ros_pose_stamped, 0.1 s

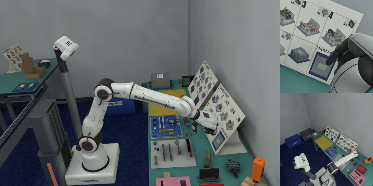R 729 32 154, -1 31 -95, 100 6 1, 57, tips 21 13 176, 21 120 178, 8 62 106, -14 57 94, -30 56 85. Base. Camera 460 -1164 1048, -6 89 -46, 100 3 -9
pose: {position: {x: 0.7291, y: 0.0322, z: 0.1535}, orientation: {x: -0.676, y: -0.720, z: -0.110, w: 0.110}}
gripper: {position: 0.0566}
thumb: {thumb_x: 0.0212, thumb_y: 0.0130, thumb_z: 0.1765}
index: {index_x: 0.0213, index_y: 0.1196, index_z: 0.1782}
middle: {middle_x: 0.0084, middle_y: 0.0623, middle_z: 0.1058}
ring: {ring_x: -0.0141, ring_y: 0.0570, ring_z: 0.0938}
little: {little_x: -0.0305, little_y: 0.0556, little_z: 0.0849}
base: {forward: 0.0000, left: 0.0000, turn_left: 0.000}

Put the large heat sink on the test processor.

pose: {position: {x: 0.7604, y: -0.0227, z: 0.1526}, orientation: {x: -0.680, y: -0.712, z: -0.125, w: 0.118}}
index: {index_x: 0.0214, index_y: 0.1198, index_z: 0.1782}
middle: {middle_x: 0.0084, middle_y: 0.0622, middle_z: 0.1058}
ring: {ring_x: -0.0141, ring_y: 0.0570, ring_z: 0.0933}
little: {little_x: -0.0302, little_y: 0.0556, little_z: 0.0850}
